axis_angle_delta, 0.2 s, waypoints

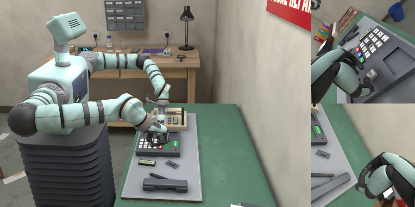R 495 -360 214, 0 0 -100, 91 42 0, 0, tips 15 33 90, 16 42 91, 6 37 57. L 471 -4 63, 0 0 -100, -9 100 0, 11, tips 14 -22 90, 15 -56 91, 5 -36 62. Base. Camera 578 -1141 756, -10 90 -43, 99 10 -3

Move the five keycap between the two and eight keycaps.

right position: 0.0 -0.1 0.0; rotation: -0.10 0.23 0.97 0.6; thumb: 0.0 0.2 0.0; index: 0.1 -0.3 -0.2; middle: 0.0 0.0 0.0
left position: -0.4 -0.3 -0.8; rotation: -0.99 -0.11 0.13 0.5; gripper: 1.1; thumb: 0.0 0.0 0.0; index: 0.0 0.0 0.0; middle: 0.0 0.0 -0.1
base: 0.0 0.0 0.0
